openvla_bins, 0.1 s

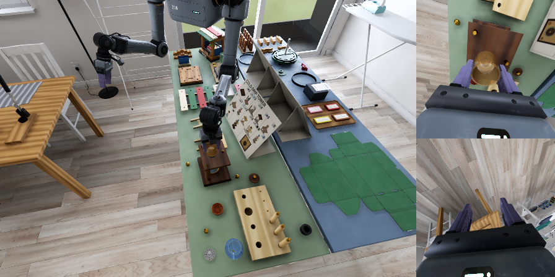R -556 -299 1038, -22 83 51, 4 53 -85, 64. L 15 42 927, 4 63 78, 97 -21 12, 55. Base. Camera 974, -3 -62 -78

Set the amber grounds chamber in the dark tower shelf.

128 128 128 128 128 128 173 128 129 129 128 128 128 122 128 128 128
